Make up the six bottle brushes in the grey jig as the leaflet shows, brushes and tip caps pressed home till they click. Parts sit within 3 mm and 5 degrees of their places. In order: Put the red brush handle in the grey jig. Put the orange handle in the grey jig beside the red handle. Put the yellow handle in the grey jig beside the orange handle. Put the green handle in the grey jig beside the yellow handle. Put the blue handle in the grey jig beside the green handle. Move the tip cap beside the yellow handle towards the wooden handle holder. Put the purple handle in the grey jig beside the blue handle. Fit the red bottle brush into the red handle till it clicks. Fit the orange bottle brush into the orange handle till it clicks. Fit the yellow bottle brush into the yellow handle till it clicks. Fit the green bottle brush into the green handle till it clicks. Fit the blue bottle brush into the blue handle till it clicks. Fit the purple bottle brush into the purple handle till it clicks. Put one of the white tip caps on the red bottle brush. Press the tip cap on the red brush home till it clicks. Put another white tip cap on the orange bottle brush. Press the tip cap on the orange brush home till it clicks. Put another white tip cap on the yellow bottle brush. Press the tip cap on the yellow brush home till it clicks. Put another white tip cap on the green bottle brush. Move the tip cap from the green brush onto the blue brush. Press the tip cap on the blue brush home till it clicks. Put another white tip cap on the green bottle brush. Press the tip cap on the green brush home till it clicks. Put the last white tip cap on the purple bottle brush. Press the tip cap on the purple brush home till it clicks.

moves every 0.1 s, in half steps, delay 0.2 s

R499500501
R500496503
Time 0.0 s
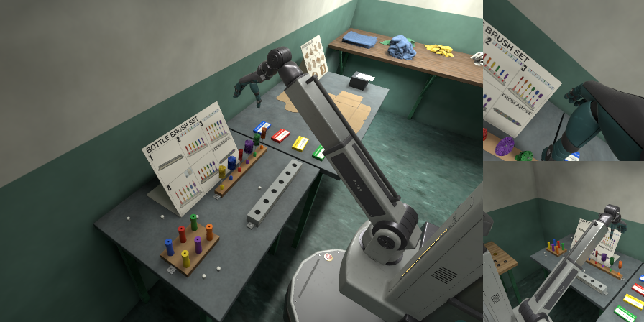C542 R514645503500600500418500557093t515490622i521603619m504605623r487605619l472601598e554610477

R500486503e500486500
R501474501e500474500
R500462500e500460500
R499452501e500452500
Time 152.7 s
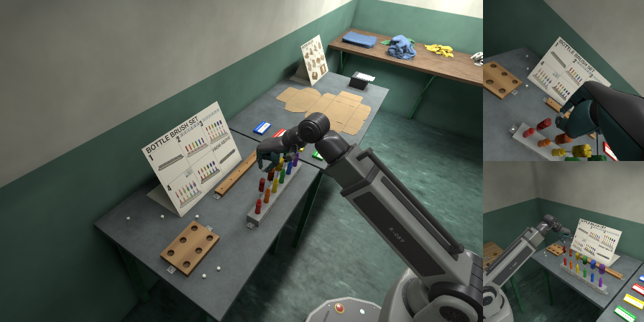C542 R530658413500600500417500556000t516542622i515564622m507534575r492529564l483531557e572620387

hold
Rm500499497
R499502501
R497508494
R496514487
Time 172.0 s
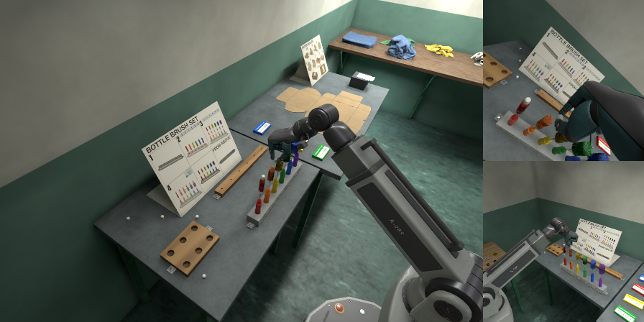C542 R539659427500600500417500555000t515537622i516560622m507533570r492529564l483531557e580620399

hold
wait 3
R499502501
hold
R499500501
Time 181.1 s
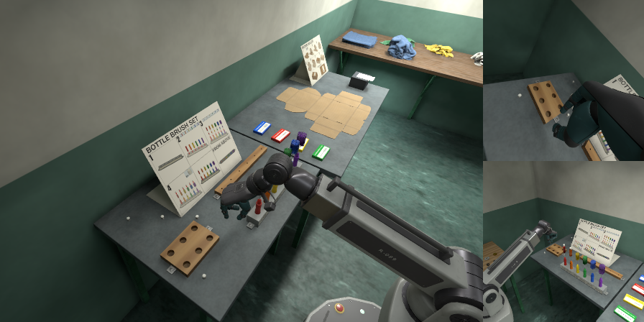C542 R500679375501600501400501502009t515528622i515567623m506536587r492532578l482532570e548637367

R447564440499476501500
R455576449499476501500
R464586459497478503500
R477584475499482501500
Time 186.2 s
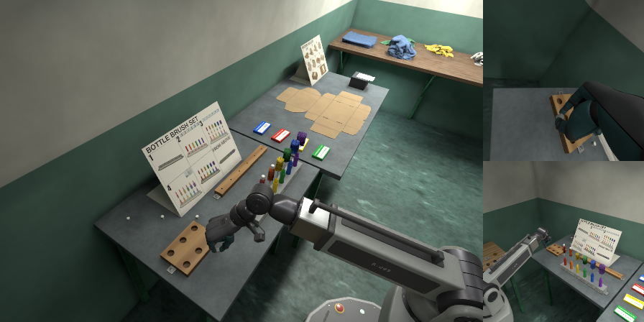C542 R497692365499600500401499486000t515540621i516562622m507533579r492529568l483530559e548647365

R562444563499520499500m500499496r500500496l500501498
R562444566499520499500m500499496
R560446567501522499500
R560448567501524499500m500499496r500501498
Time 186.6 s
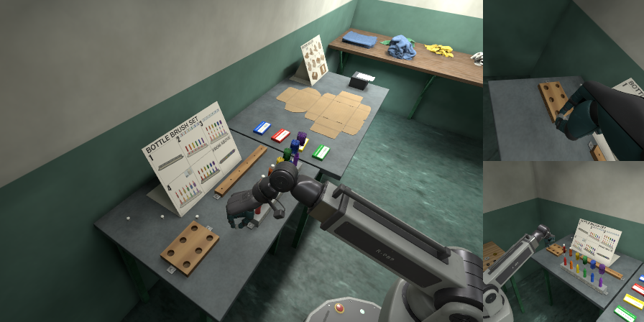C542 R512679379499600499400499502000t515540621i516563622m507533576r492528565l483531557e561637372

R559448568500522497500
R556448571500522497500m500500496
R554448575501524499500
R554450578501522499500
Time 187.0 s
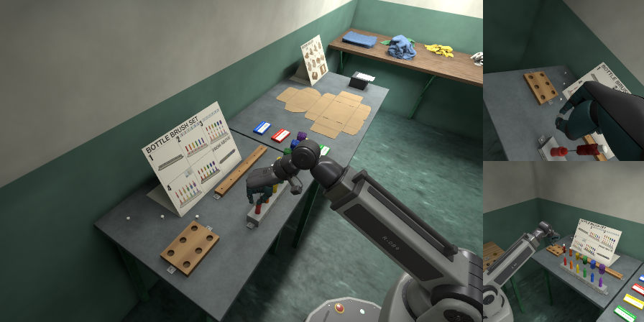C542 R525667393499600500402499519000t515541621i516563622m507532572r492529564l483531556e572628379

R550454579500522497500
R548454584499522499500
R543460586500520500500
R537464592501520499500
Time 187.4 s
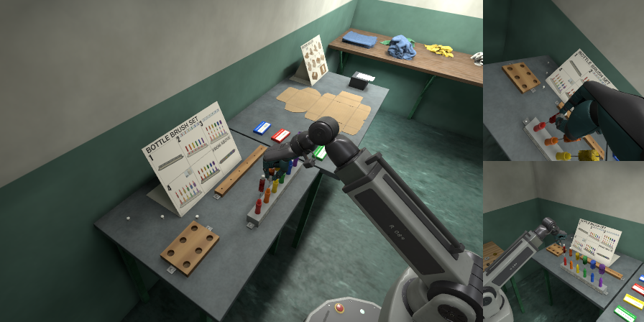C542 R537656411499600499407500536000t515541621i516563622m507533570r492529564l483531556e580619390

R534472594501518499500
R532484599501516499500
R528506589501516499500
R520530569501514499500t502509496
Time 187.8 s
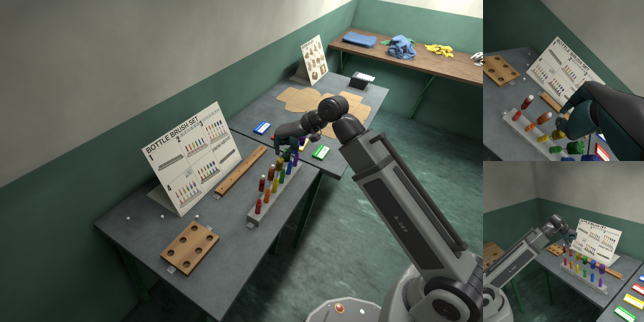C542 R545650431499600499412500548000t515541621i516563622m507533570r492529564l483531556e585613404

R511542541501508499500
R504540521501506499500
R500526506
R499510501
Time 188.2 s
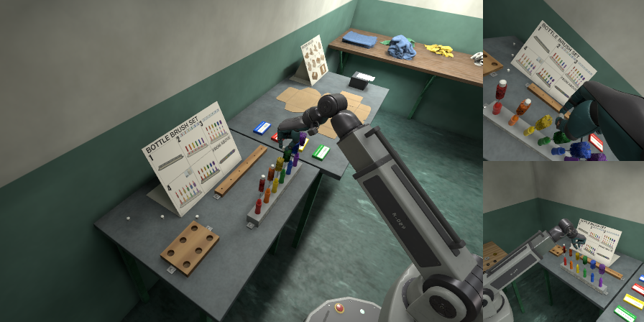C542 R548657441500600499416500555000t516541621i516563622m507533570r492529564l483531556e586618411

R499504501
hold
hold
hold
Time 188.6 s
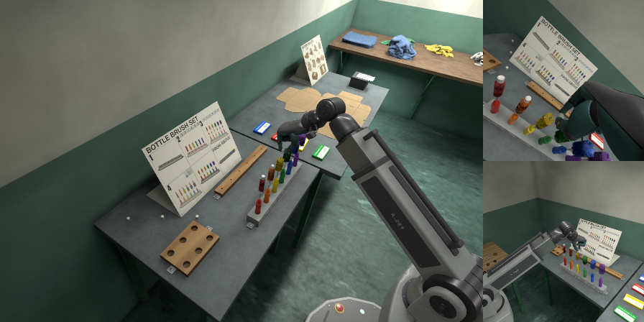C542 R548659441500600500417500555000t516541621i516563622m507533570r492529564l483531556e586620411

hold
R497500500
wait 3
R496510493
R493516484
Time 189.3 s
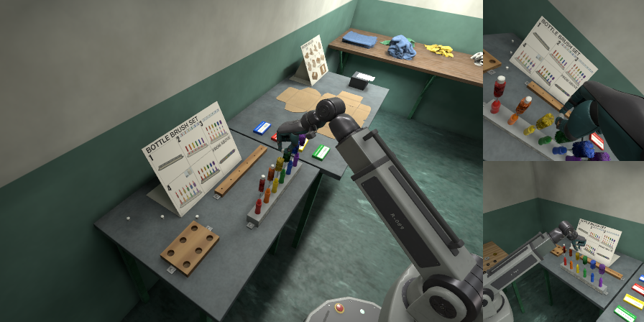C542 R548659441500600500417500555000t516541621i516563622m507533570r492529564l483531556e586620411

R495514491
R497510503
R498508507
R497506506
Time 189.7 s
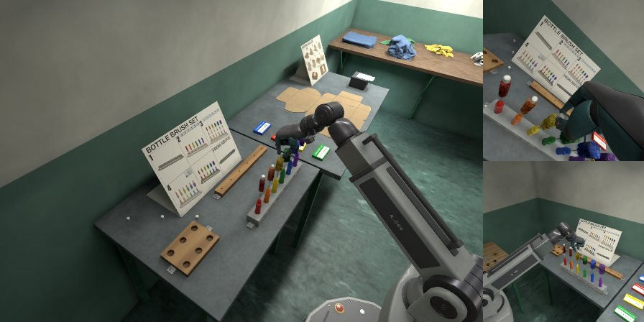C542 R547662439500600500417500555000t516541621i516563622m507533570r492529564l483531556e586622409

hold
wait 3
R501502501
R501504501
R500504500
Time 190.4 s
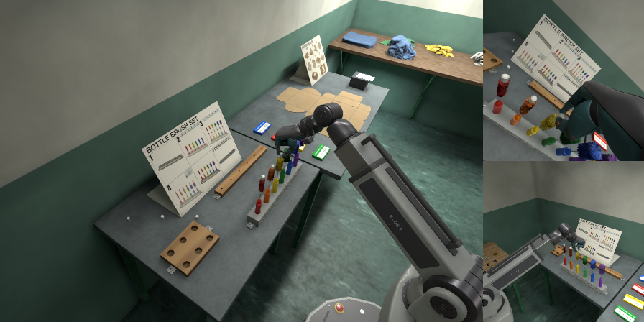C542 R547662440500600500417500555000t516541621i516563622m507533570r492529564l483531556e585623409

R499504501
R499506501
R499506501
hold
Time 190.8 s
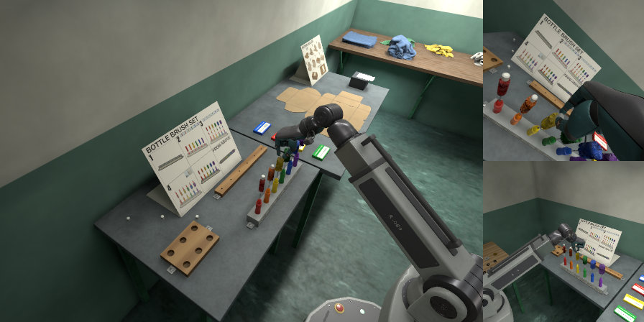C542 R547663440500600500417500555000t516541621i516563622m507533570r492529564l483531556e586624409

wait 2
Rt501504498i501496499
Rt500501500i500501500r500500501
Rt500499500r500500501
Rr500500499
Rt500499500i500501500r500500499
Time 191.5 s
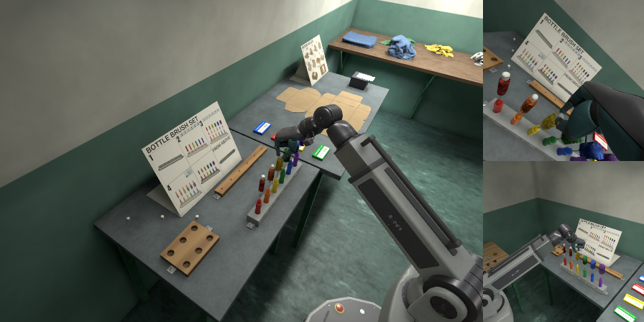C542 R547664440500600500417500555000t516540621i516565622m507533570r493529564l483531556e586624409

Rt500499500
Rt500494500i500505500m500500501r500500501
Rt500490500i500507500m500502505r500500505l500500502
Rt500489500m500502510r499501510l500500508
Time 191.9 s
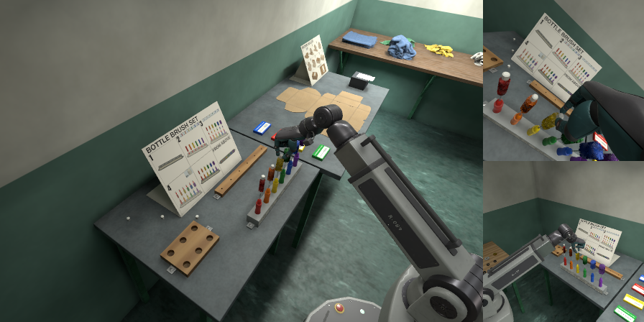C542 R547664440500600500417500555000t516539621i516566622m507533570r493529564l483531556e586624409

Ri499504501m500500510l499501511
R499490501t499495501i499501501m500502509r499502508l499501508
R499476501i499499500r500501503
R498474504i500498500m500502504r500501503l500501502
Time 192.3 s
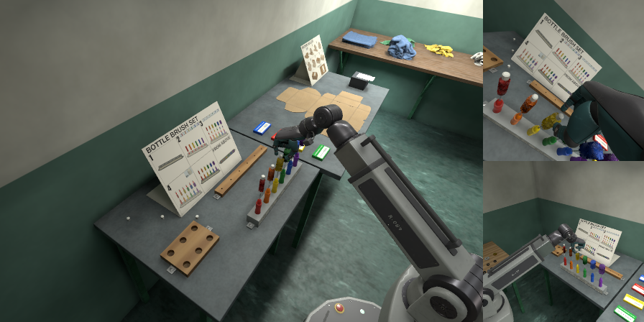C542 R547664440500600500417500555011t515528621i515573623m507534580r492530574l483531565e586623409

R498480510i500497500m499501503l500500504
R497490511l500500504
Ri500498500m500501502l500500503
hold
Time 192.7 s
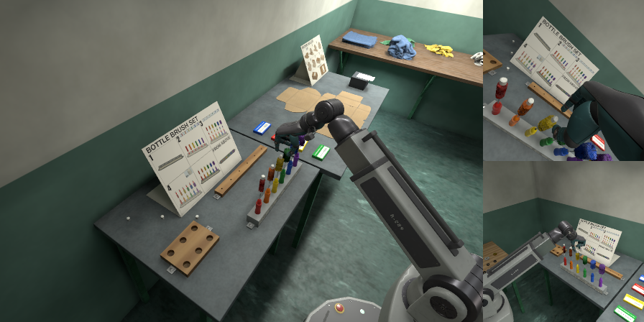C542 R547659441500600500417500555013t515526622i515571623m506536585r492531577l482532569e585619411

Rm500500501
hold
R500500503t501506500i502497500
Ri502495500
Rt501506500
Rt501507499i502495499
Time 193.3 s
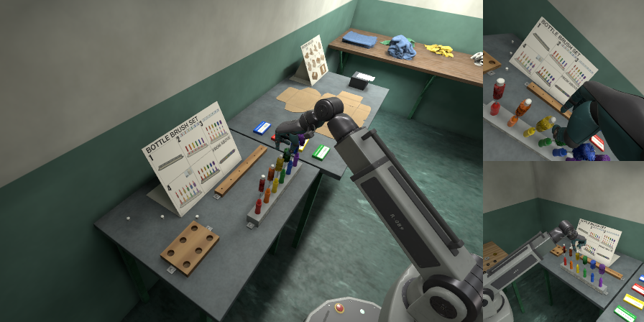C542 R547658441500600500417500555009t515528622i516568623m506536587r492531578l482532570e585619411

Rt501507499i502495499
Rt500507499
Rt500506499i501498500
Rt501505500i501498500
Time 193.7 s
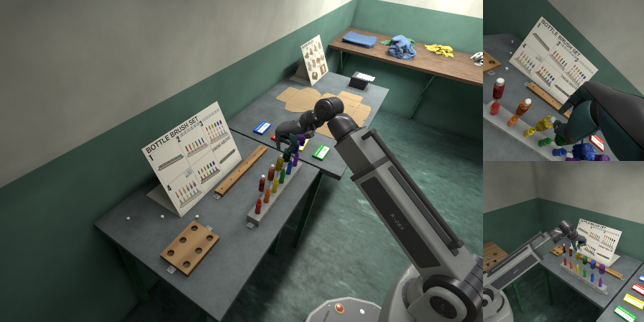C542 R547658441500600500417500555000t516536622i519561622m506536587r492531578l482532570e585619411

Rt501503500i501498500
Ri501496499
Ri501495499
hold
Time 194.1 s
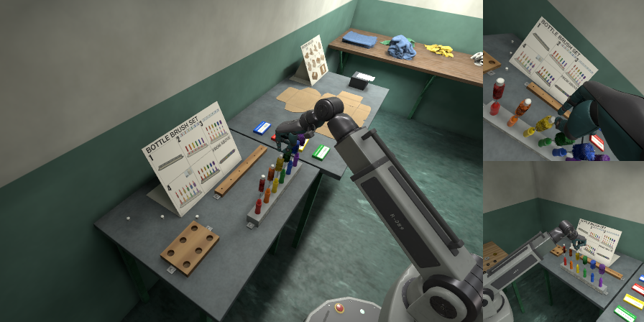C542 R547658441500600500417500555000t517541622i520559622m506536587r492531578l482532570e585619411

hold
R500502500i501498500
R500506500i501499500
R500524500
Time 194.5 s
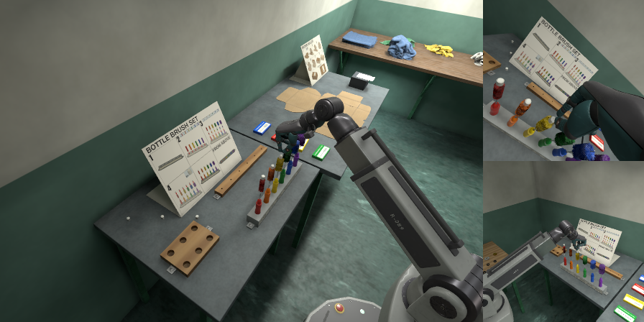C542 R547658441500600500417500555000t517541622i521555621m506536587r492531578l482532570e585619411

R500538500
R500528503
R500518503i499502500
Rt500504499i500501500
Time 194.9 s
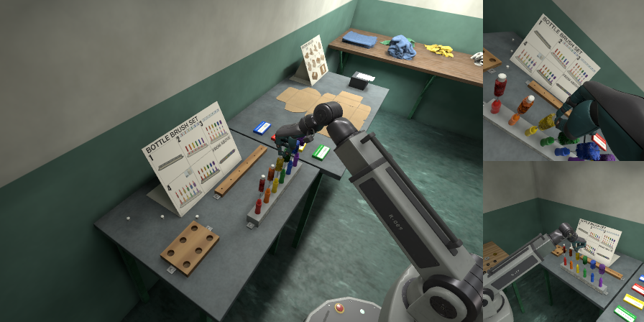C542 R547663441500600500417500555000t517540622i521553621m506536587r492531578l482532570e586623410

Rt499505498
hold
Rt500505499
R499514501t500503499
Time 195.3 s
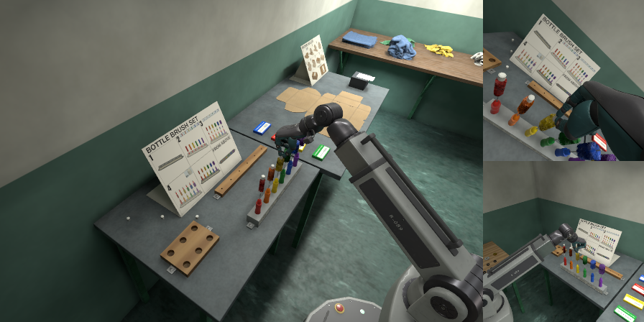C542 R547663441500600500417499555000t516540621i521553620m506536587r492531578l482532570e585623410

R499502501t500501500
R500488503t500499500
R499472501500500500500
R492460500t499496500i499503501
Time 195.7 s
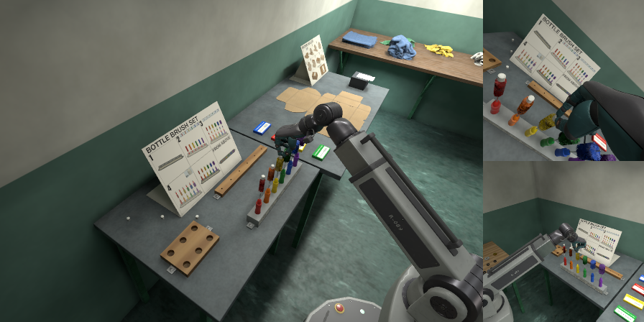C542 R547662441500600500417500555000t517540622i521554621m506536587r492531578l482532570e585622411

R466470496t499492500i498509502
R442492494500498500500t499489500i497512502
R422520493500496500500i495509501
R411542490500496500500
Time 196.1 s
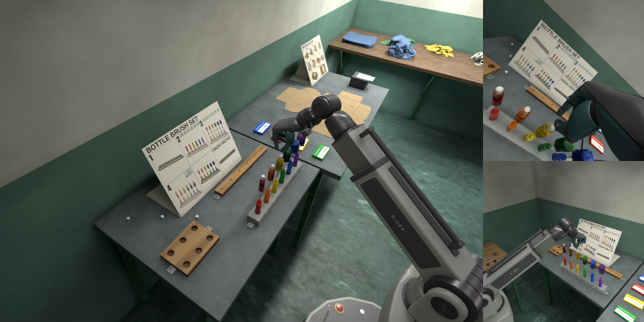C542 R540656440500600500416500555001t516533622i520562622m506536587r492531578l482532570e579617410

R408554487500496500500i497502500
R411558484500496500500
R413560477500496503500
R416558472500496503500
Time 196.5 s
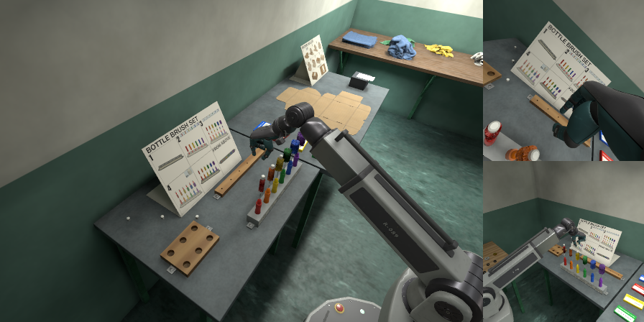C542 R520667437501600500415501552008t515528622i516567623m506536587r492531578l482532570e562625410

R415558468501494501500
R416560463501494501500
R419560461500494500500
R422558458499494501500
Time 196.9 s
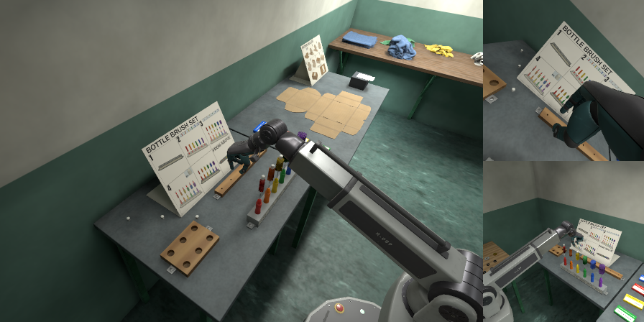C542 R501680430501600500413500549009t515528622i515567623m506536587r492531578l482532570e546636405

R424558454500494503500
R425560452
R429566454500496500500
R438570460499496501500
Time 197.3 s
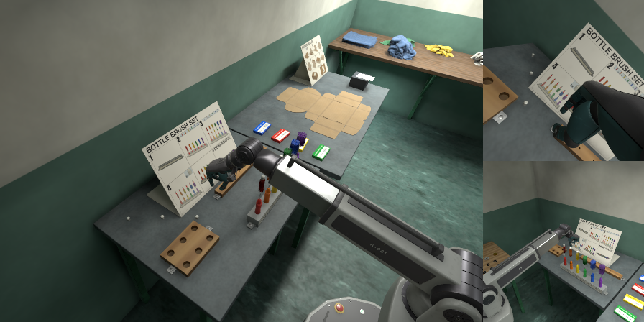C542 R484693420500600500411500545009t515528622i515567623m506536587r492531578l482532570e531647398

R451572469500496503500
R467568479
R483552491
R493538496500498500500
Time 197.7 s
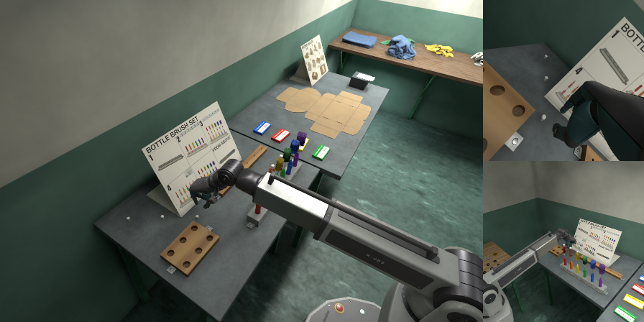C542 R473708413500600500410500543009t515528622i515567623m506536587r492531578l482532570e522660393

R499518499
hold
hold
R500500503
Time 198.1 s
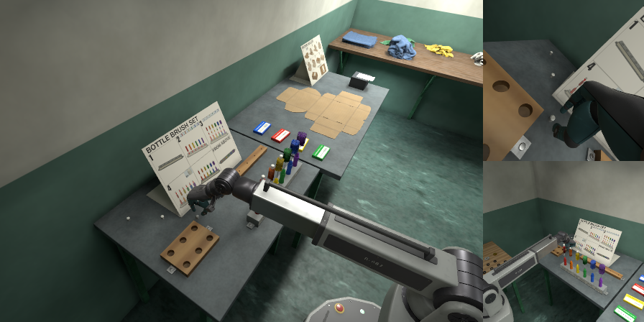C542 R472714412500600500409500542009t515528622i515567623m506536587r492531578l482532570e521664392

hold
hold
R503500503
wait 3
R497510497
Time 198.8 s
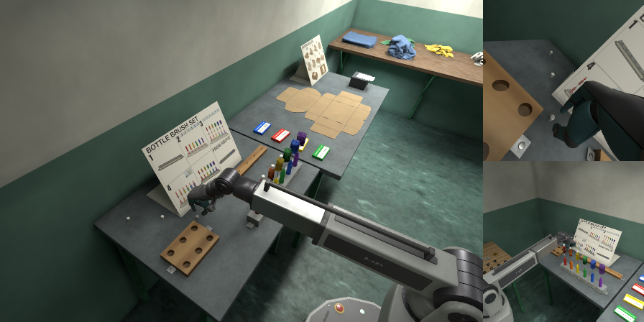C542 R472714412500600500409500542009t515528622i515567623m506536587r492531578l482532570e521665392

R496520493
R496522493
R497520494
R499514499
